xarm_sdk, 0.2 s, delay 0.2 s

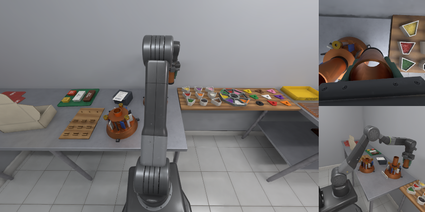R 706 -174 211, 18 0 -98, 2 -100 0, 59. Base. Head -6 42. Camera -84 -9 646, 74 -7 -67, -10 -99 0
arm.set_servo_cartesian([706.0, -174.1, 210.7, 179.8, -10.4, 1.1])
arm.set_gripper_position(453)
base.move(0.0, 0.0, 0.0)
head.move(-5.8, 42.3)

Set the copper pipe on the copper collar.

arm.set_servo_cartesian([599.1, -134.1, 222.8, 179.9, -10.1, 1.1])
arm.set_gripper_position(388)
base.move(-0.1, 0.1, 0.0)
